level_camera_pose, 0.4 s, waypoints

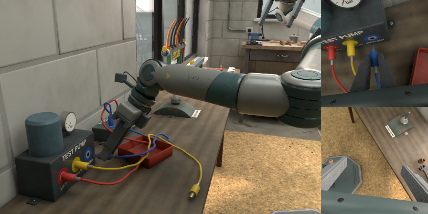R 492 57 1348, -42 86 -28, -57 -1 82, 128. L -144 379 741, -53 85 -1, 29 20 94, 17. Camera 438, 0 31 95, 100 -1 0
R623514587458586472443499582128 L464595435447585499529520594017

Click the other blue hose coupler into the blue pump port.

L462595436447585499529520594000
